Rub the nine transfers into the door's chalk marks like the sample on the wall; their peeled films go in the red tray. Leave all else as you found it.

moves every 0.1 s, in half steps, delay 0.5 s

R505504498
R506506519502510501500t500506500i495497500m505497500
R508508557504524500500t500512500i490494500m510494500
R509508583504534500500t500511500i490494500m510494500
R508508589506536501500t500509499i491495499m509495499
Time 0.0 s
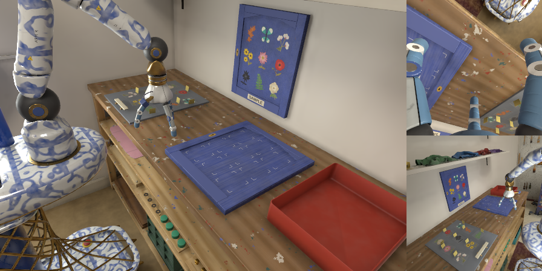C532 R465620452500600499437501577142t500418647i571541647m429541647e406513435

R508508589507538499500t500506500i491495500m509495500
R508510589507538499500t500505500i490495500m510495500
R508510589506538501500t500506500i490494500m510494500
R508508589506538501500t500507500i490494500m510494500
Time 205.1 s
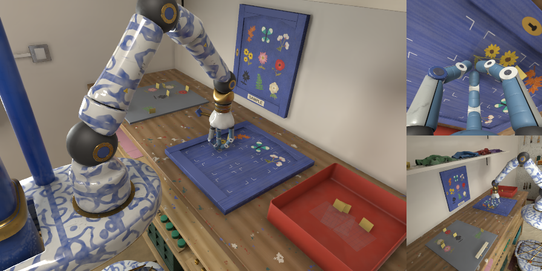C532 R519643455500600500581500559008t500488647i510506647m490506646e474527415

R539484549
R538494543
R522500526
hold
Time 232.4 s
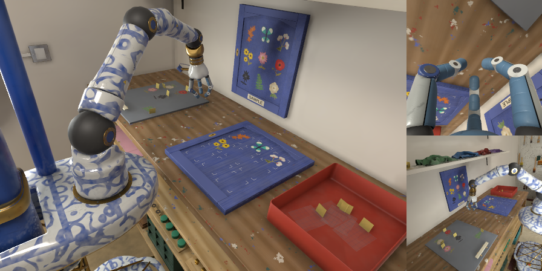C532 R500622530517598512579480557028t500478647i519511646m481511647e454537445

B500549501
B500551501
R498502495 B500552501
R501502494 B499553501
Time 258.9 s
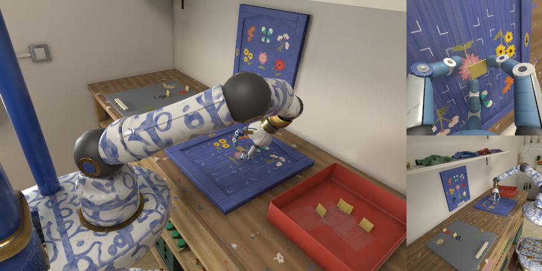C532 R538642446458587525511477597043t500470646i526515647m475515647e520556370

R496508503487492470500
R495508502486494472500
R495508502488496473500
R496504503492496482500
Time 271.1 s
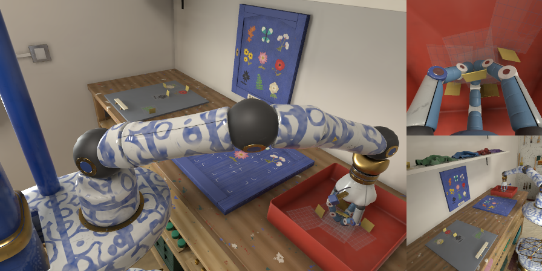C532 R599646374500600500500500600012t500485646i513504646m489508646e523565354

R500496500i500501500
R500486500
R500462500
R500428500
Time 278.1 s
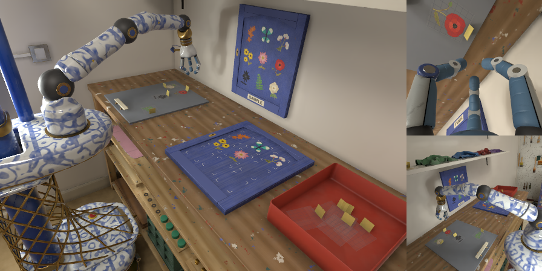C532 R485620599517598512579479557028t500478646i519511647m481511646e422559529

hold
hold
hold
R499530502t500502500i498499500m502499500
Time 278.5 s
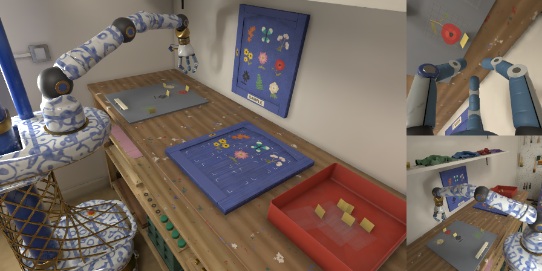C532 R483620602517598512579479557028t500478646i519511647m481511646e420559532

R499560502500502500500t500503499i496497498m504497498
R498576504500504500500t500509496i487492494m512492494
R496572503t500502500i497498499m503498499
R497566501500502500500t500506498i492495497m508496497
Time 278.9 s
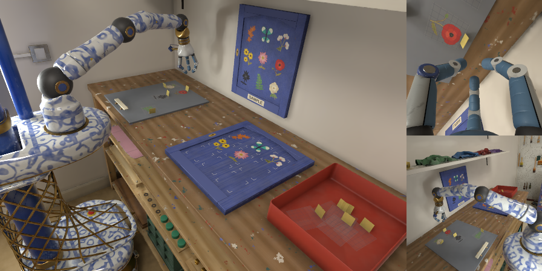C532 R483621602517598512579479557028t500478646i519511647m481511646e420559532

R498556499t500496503i507504504m494504504
R496544498t500496502i506504503
R495538497
R498522499
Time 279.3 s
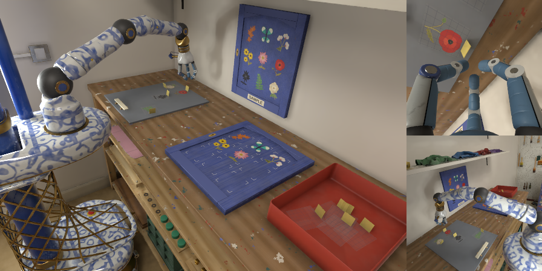C532 R483634602517598511580480556012t500484644i511506643m488506643e420561534

R500508500
hold
hold
hold
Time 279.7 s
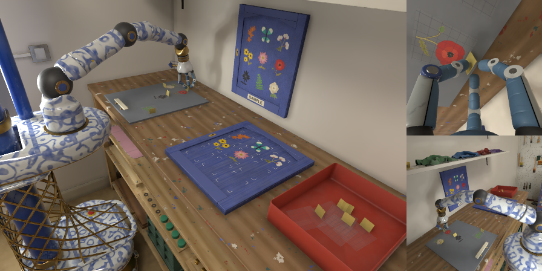C532 R482645602517598511581480556022t500481647i516509646m484510647e420564535

hold
R500496500
hold
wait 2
R496500498t500505500i496497500m505497500
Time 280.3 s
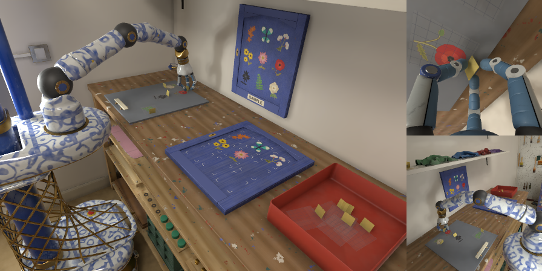C532 R482646602517598511580480556024t500480647i517510647m483510647e421564535

R493500496
Rt500506500i495497500m505497500
Rt500505500i495497500m505497500
Rt500505500i495497500m505497500
Rt500505500i495497500m505497500
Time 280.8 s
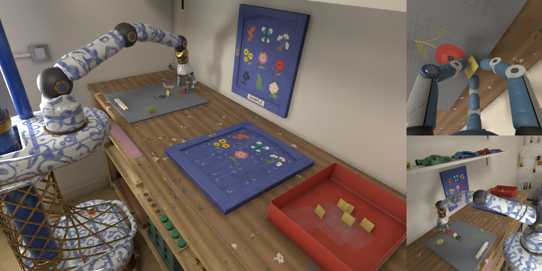C532 R482645602517598511580480556024t500480647i517510647m483510647e420564535

Rt500505500i495497500m506497500
Rt500500499i495497499m506496499
Rt500503499i497498498m503497498
Rt500506497i493496496m506495495
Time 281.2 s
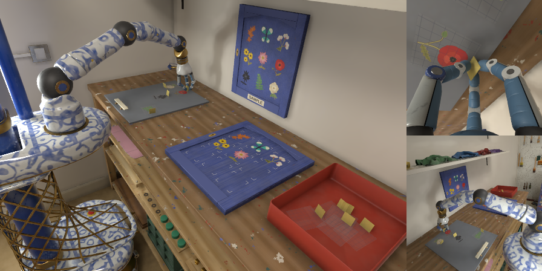C532 R481645602517598511580480556010t500487647i511506647m489507647e420563534

R500496500t500508497i493496495m507495495
R500474500
R501450498
R500436496
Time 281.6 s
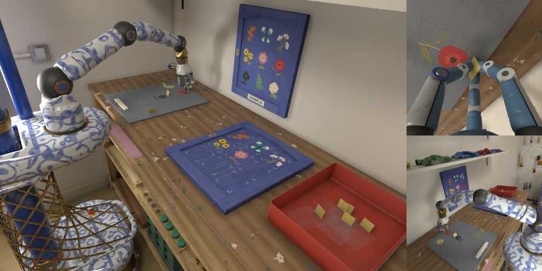C532 R481645602517598511580480556003t500489647i508505648m493505648e420563534

R495438488500498500500
R486454463
R476472432
R468484412
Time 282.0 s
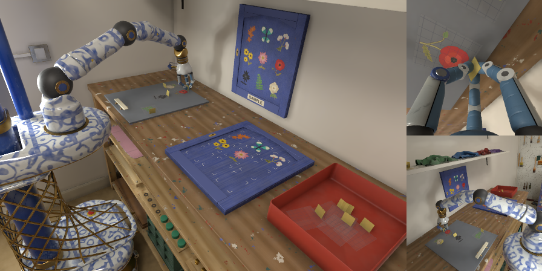C532 R481642602517598511580480556000t500491647i506505646m494504647e419561534

R465492406
R466496404
R468496405497498501500
R468496405
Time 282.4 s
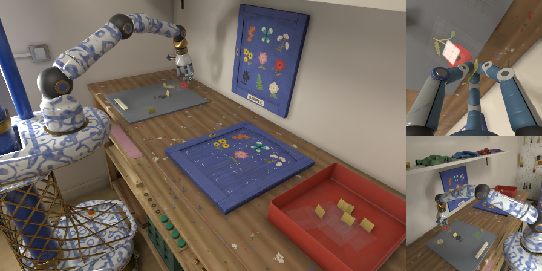C532 R480631596517598512580479556000t500491647i506504646m494504647e416548527

R468498405
R468498405
R468498412
R481498444
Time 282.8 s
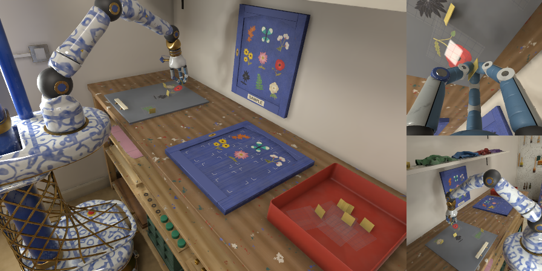C532 R473630577517598513580479556000t500491647i506504646m494504647e410532515

R494498478
hold
R502500501500498500500
R500500500
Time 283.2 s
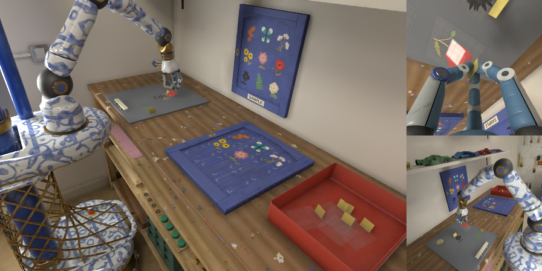C532 R466629557517598512579479557000t500491647i506504646m494504647e403522503

R500500500500500500500
hold
B500497500
B500492500
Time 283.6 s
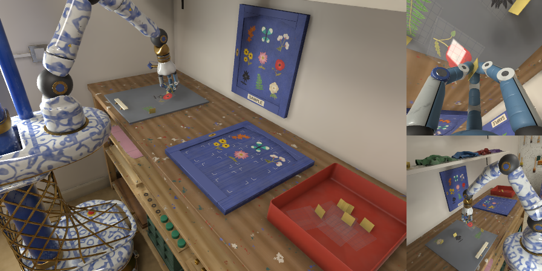C532 R464629552517598512579480557000t500491647i506504646m494504647e402521501

B500485500
B500479500
B500472500
B500467499
B500462499
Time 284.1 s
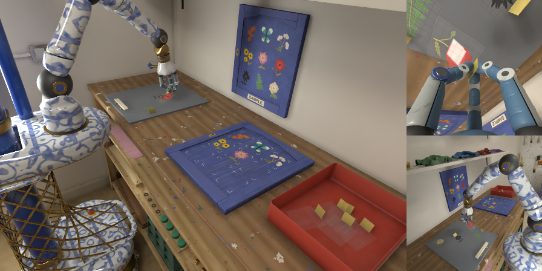C532 R464629552517598512579479557000t500491647i506504646m494504647e403521500

B499457499
B499452500
B500448500
B500444500
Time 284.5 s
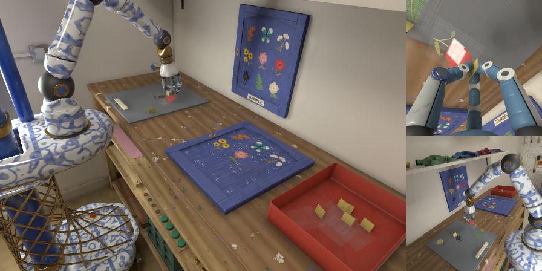C532 R470629544517598512579479557000t500491647i506504646m494504647e409521492

B499440497
B499437498
B498434495
B497434498
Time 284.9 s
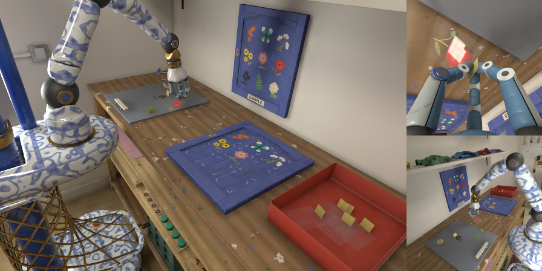C532 R481629529517598512579479557000t500491647i506504646m494504647e421521476

B499436502
B501436502
B502435502
B502434503
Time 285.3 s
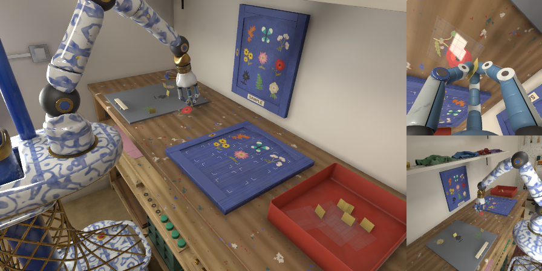C532 R497629508516598512580480557000t500491647i506504646m494504647e440523454

B499436502
B499439502
B500444498
B500448497
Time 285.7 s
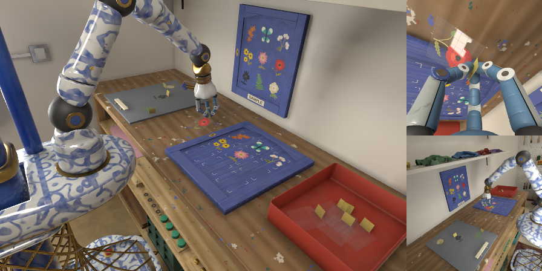C532 R515632489515598511580482557000t500491647i506504646m494504647e453521430

B500452498
B499452496
B500459498
B501467500
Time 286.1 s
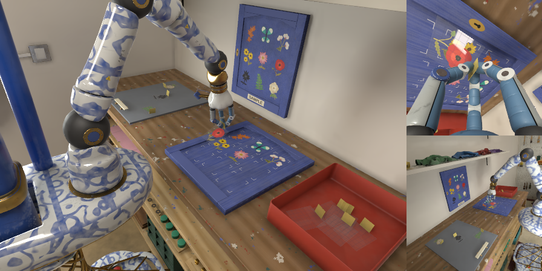C532 R526629465517598512580480557000t500491647i506504646m494504647e465520408

B500472500
B499478500
B500484500
B500490500
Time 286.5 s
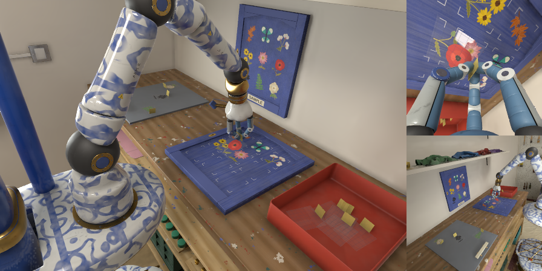C532 R538629447516598512580480557000t500491647i506504646m494504647e477522396

B500495500
hold
hold
hold
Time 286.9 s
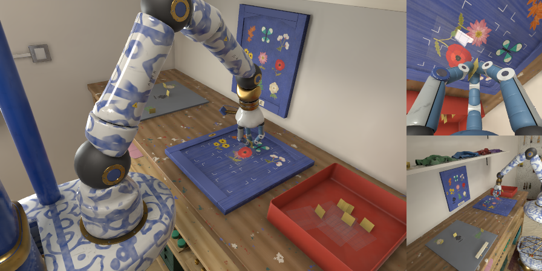C532 R545629438517598512580480557000t500491647i506504646m494504647e483522388

hold
R521520495
R542536491500498500500
R552546488
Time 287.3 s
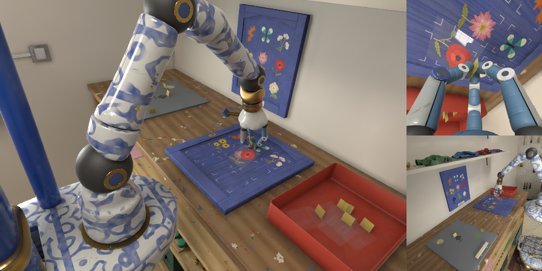C532 R546628436517598512580479557000t500491647i506504646m494504647e484522387

R548544487
R537540491
R525538496
R513534501501498498500
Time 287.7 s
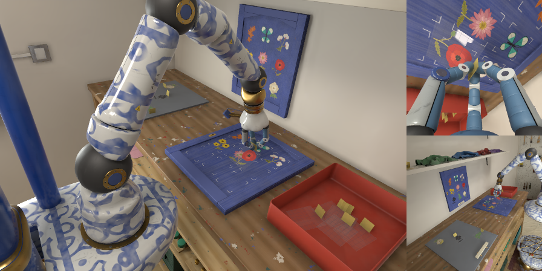C532 R550632436516598512580480557000t500491647i506504646m494504647e488524388

R506530501
R502518501
Ri494495496
hold
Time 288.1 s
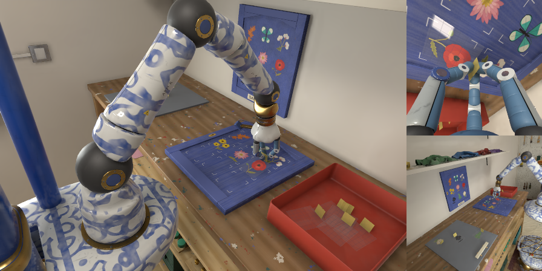C532 R558640434516598512579480557000t500491647i506505646m494504647e495530390

hold
hold
hold
R500504500
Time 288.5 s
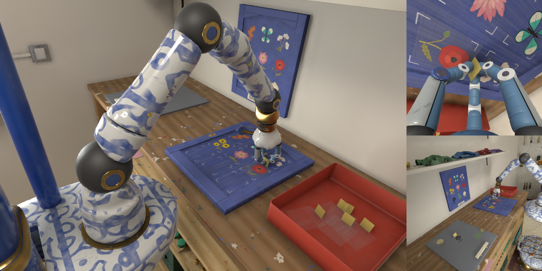C532 R559644434517598512579479558001t500491647i507505646m494505647e497531391

R500506500
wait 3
Rt500505497i495496497m505496496
Rt500501498i499498498m500498497
Rt500496500i504501500m495501500
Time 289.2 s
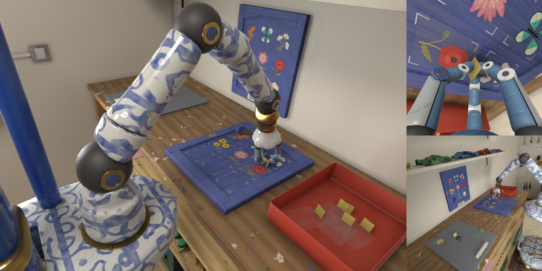C532 R558644434517598512579479558001t500491647i507505646m494505647e497532391

Rt500495500i506502500m494502500
Rt500495501i506502501m494502501
Rt500497500
Rt500499500m498501500
hold
R500490500
R500466500
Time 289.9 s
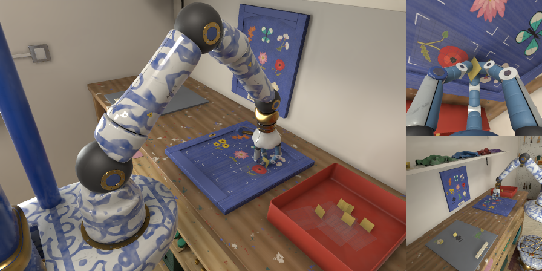C532 R558644434517598512579479558011t500486647i511507646m489506646e498532391

R500462500m501500500
R500480500
R500498500
hold
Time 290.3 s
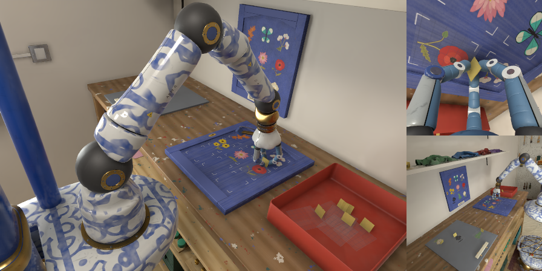C532 R559644434517598512579479558014t500485647i513508647m487507646e497531391

hold
R478506502491500513500t500501499i499499499
R458510502482500524500t500508497i490494495m510494495
R457518504482500524500t500502500i498499500m502499500
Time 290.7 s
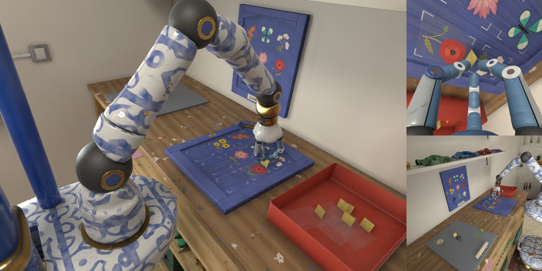C532 R558638434517598512579479558014t500485647i513508647m488507646e495529389

R470526502488500518500t500506498i492496496m508495496
R484532500492500511500t500514492i482490488m517490488
R496532500t500501500i498499500m501499500
R507526488t500501500i497499499m503499499
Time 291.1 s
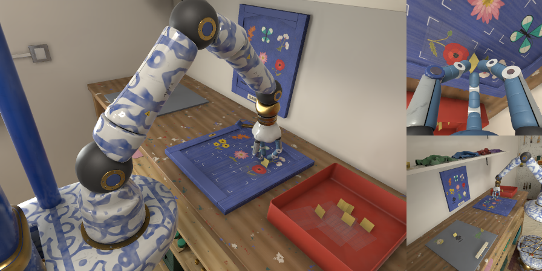C532 R554639434509599506580489559009t500487646i511506646m489506646e496530391

R519518474t500497502i503502502m497502502
R528510461i503502502m497502502
R530508457t500497502m497502502
R506508472t500496503m497502502
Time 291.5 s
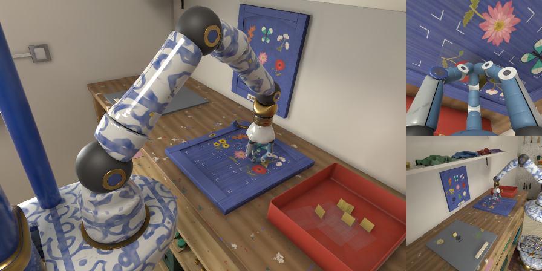C532 R550645434500600499581500559000t500491645i506503644m493503644e498534395

R479510493i503502502
R462510520t500495503m497502502
R461510533t500494503m497501502
R470512518i504501502m497502502
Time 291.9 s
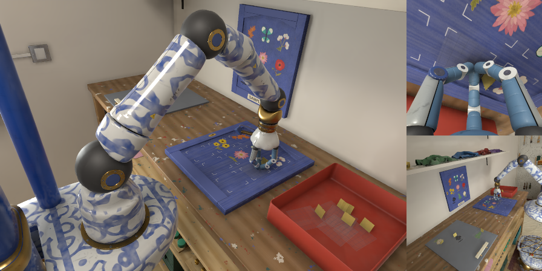C532 R554646427500600500581500559002t500491645i508504645m492504645e501535392

R482512490t500494503
R503512465
R518512455t500493503m496501502
R509512462t500493502
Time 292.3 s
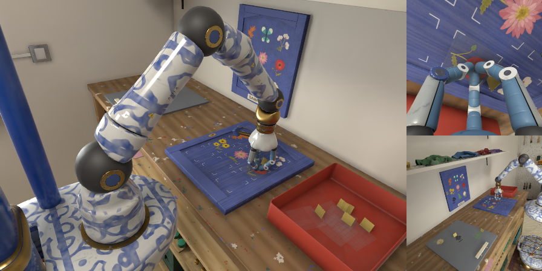C532 R549646429500600500581500559004t500491646i509506646m491505646e498533393

R489512478
R473512508t500494502
R464512528i502501501m497500501
R464512524
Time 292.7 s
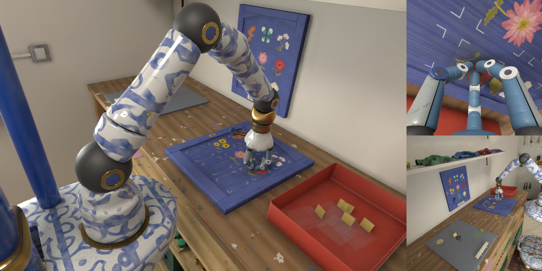C532 R549645424500600500581500559007t500489647i511505647m491506647e498532390

R470514504t500497502
R494512478
R517510461i502500501
R528502458i501500501
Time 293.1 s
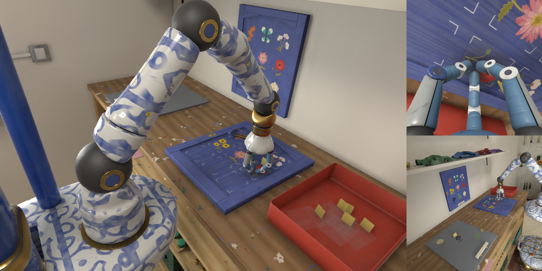C532 R545645425500600500581500559009t500487647i510506647m489506647e496530390

R522494469t500499501
R511492483t500501500m499500501
Rt500503498i499500499m502500499
Rt500503498i498499499m502499499
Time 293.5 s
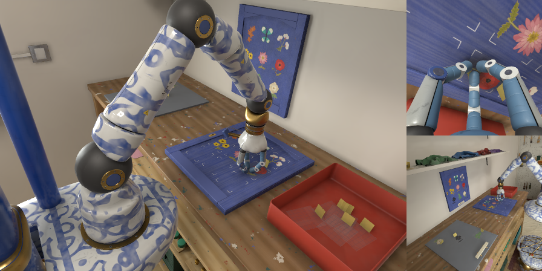C532 R543645422500600500581500559009t500486648i511506647m489506647e495529389

hold
R503500504t500498500i501501500m499501500
R513486518t500492500i507504500m493504500
R526472535
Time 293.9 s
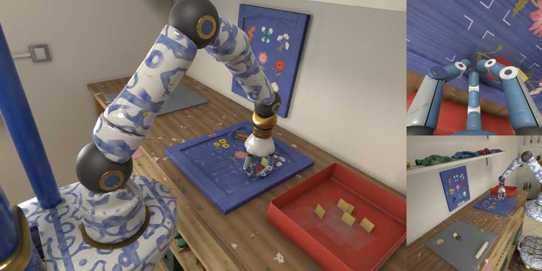C532 R546644418500600500581500559011t500486648i512506648m488506648e495528386

R534468546m495503500
R537474550
R540486552
R539494549
R526500532
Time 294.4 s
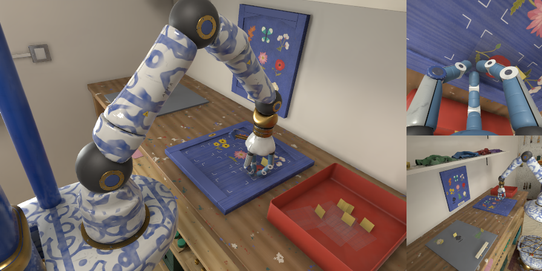C532 R548642421500600500581500559016t500483647i513508647m486508647e496529388

hold
hold
hold
R509518500
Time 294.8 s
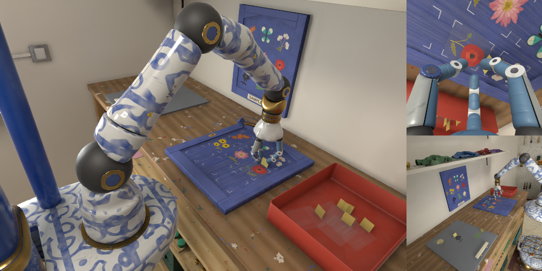C532 R556637431500600499581501559024t500480647i517510647m483510647e500534393

R515534501
R512540500
R503536499
R499524497
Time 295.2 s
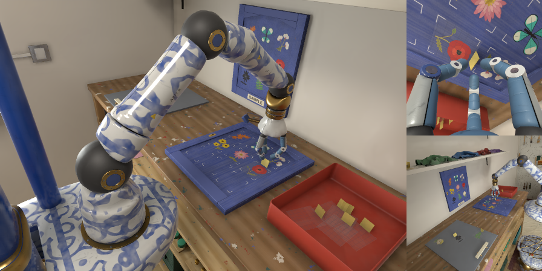C532 R558637434500600499581500559024t500480647i517510647m483510647e500535393

hold
R500502500
hold
hold
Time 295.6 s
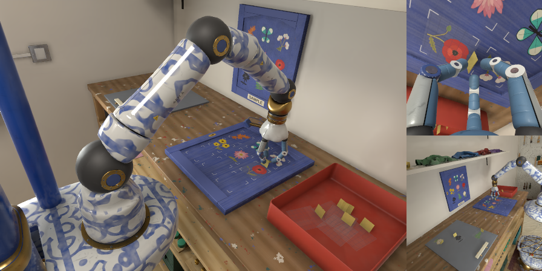C532 R560643434500600499581501559024t500480647i517510647m483510647e504539395

R500502500500498500500
R498502499t500505500i495497500m505497500
R496502495
R496502495t500505500i495497500m505497500
Rt500505500i494497500m505497500
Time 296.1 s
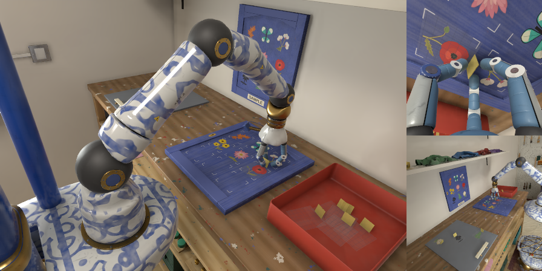C532 R560644434500600500581500559024t500480647i517510647m483510647e504539395

Rt500505500i495497500m505497500
Rt500505500i494497500m505497500
Rt500505500i494497499m506497499
Rt500501499i496498499m504498499
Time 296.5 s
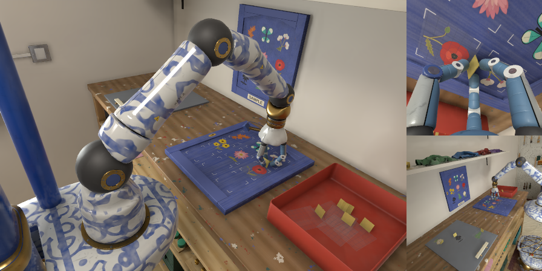C532 R560644433500600500580500560015t500484647i514508647m487508647e503539395

Rt500504498i495497497m505497497
Rt500506497i493495495m507496495
Rt500506497
R496502498506500494500t500510494i487492491m512493491
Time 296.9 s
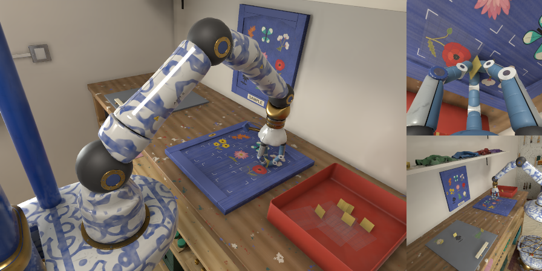C532 R559644433500600500580500560003t500490647i507505648m492505647e503539395

R493502496513500484500t500517490i480488484m520488485
R489500494518500476500t500520487i476485479m524486480
R490498492520500472500t500519488
R492498493521500470500
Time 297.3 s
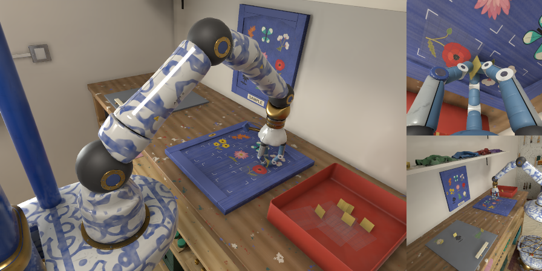C532 R559644433500600499580500560000t500491647i506504647m494504646e503539395

R492498493523500471500
R490500492523500471500
R491500491521502470500
R490500492521502470500
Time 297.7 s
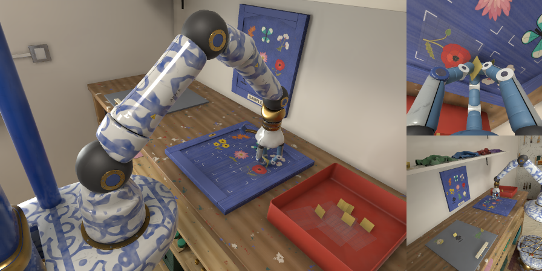C532 R558644433512599509579485559000t500492645i505504646m495504645e498532390

R490498492521500470500
R491498491523500471500
R491498491523500471500
R492500493517500477500
